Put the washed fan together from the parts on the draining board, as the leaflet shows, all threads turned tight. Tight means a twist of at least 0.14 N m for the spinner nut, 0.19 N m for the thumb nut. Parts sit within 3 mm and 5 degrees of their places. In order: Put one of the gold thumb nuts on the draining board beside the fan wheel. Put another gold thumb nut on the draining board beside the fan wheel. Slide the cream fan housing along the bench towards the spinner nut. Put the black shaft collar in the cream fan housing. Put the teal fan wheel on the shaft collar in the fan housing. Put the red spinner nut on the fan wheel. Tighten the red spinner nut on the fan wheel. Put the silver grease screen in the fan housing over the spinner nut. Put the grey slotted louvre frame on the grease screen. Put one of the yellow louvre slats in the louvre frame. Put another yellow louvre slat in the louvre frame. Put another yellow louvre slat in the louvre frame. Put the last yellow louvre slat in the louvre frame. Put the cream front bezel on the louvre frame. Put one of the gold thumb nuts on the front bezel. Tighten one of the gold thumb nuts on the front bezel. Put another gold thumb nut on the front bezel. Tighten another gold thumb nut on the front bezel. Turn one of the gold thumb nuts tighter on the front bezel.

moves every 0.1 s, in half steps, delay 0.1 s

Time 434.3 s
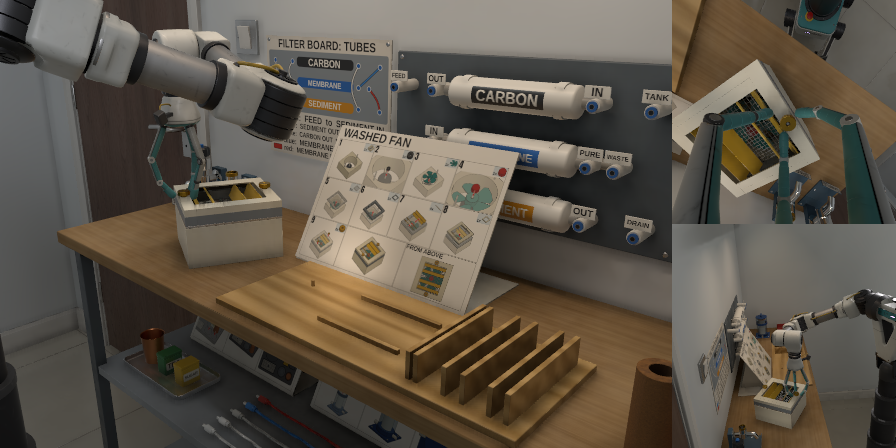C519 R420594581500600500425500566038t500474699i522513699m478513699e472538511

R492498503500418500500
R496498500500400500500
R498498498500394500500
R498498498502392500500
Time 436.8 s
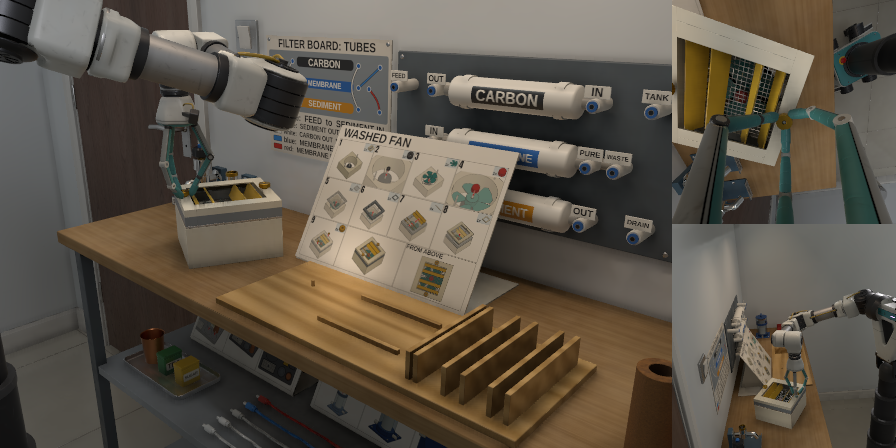C519 R419595582500600500400500491018t500485698i516504698m489510698e473535513

R496496498500532500500i460489482m530474482
R496496498500532500500i459491482m529472482
R496496498500532500500
R494496497500532500500i458494482m527469482
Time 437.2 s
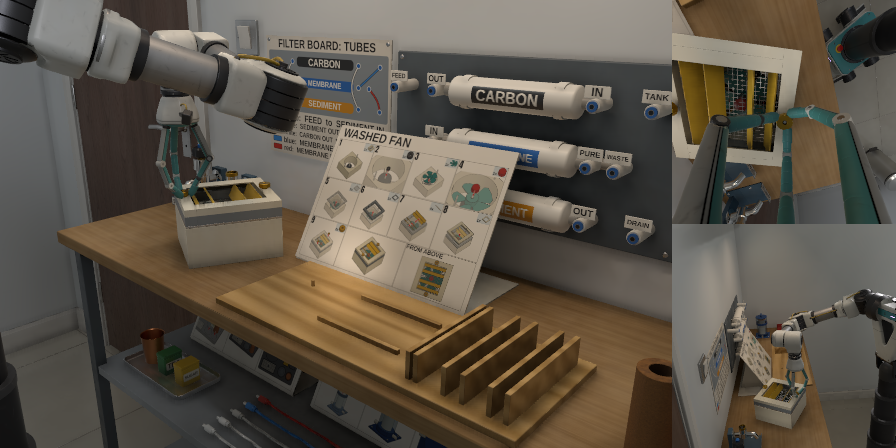C519 R419595582499600500400499509018t500485697i517502698m490512698e473536513

R494496497500526500500i457496482m526468482
Ri457498483m526466482
Ri456497482m525465481
Ri460490482m523465482
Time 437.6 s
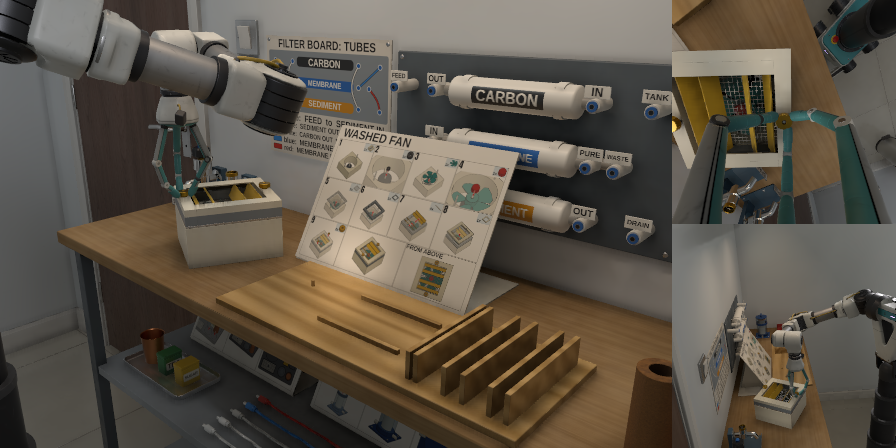C519 R419595582499600500402499521018t500484698i513508698m491512698e472536513

hold
Ri462487482m523465482
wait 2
Rt500514495i480494493m514486493
R498496498t500501500i500500501m501500500
Rt500499500i501501500m499500500
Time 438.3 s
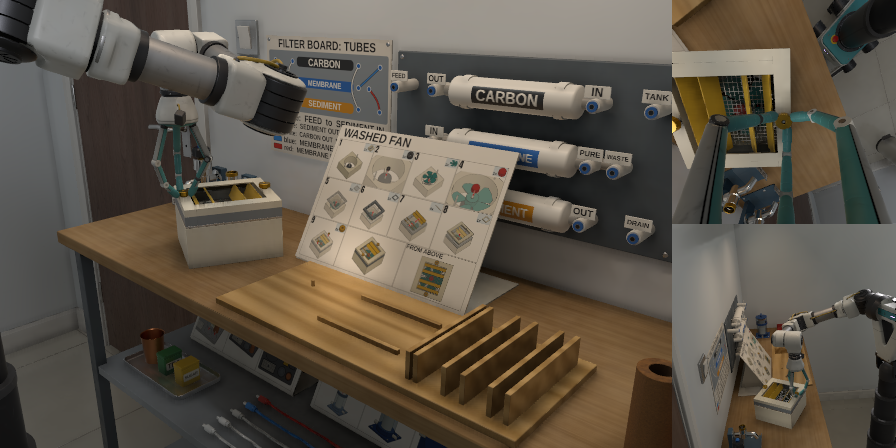C519 R419595582499600500402499521019t500483698i513509698m491512698e472536513

Rt500499500m498500500
R496498498500502498500t500498499i500501499m498500499
Rt500498500i501502500m498500500
Rt500493500i506503500m491501500
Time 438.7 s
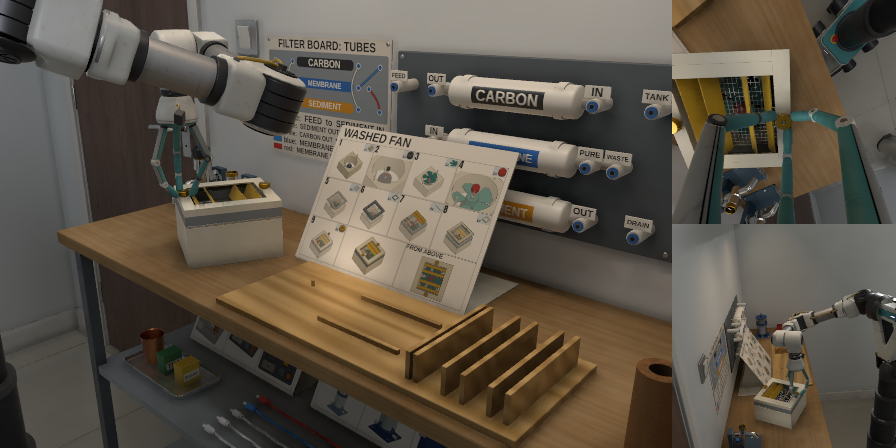C519 R419595582499600500402499522024t500481698i515510698m489514698e472536513

Rt500494501i506503501m490500501
Ri505501501
Rt500499501i503500501
hold
